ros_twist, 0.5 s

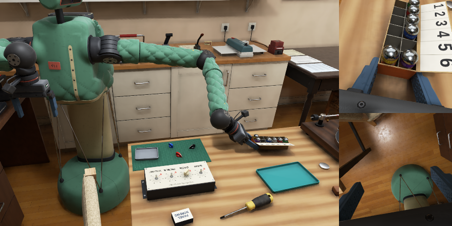R 638 69 250, 0 0 -100, 0 -100 0, 110. L 540 935 17, 5 80 -60, 100 -6 0, 51. Camera 1414 499 677, -87 5 -49, 5 100 0

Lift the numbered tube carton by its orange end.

right_twist: {linear: {x: 0.000, y: 0.000, z: 0.000}, angular: {x: 0.00, y: 0.00, z: 0.00}}
right_gripper: {position: 0.110}
left_twist: {linear: {x: 0.000, y: 0.000, z: 0.004}, angular: {x: 0.00, y: 0.00, z: -0.02}}
left_gripper: {position: 0.042}
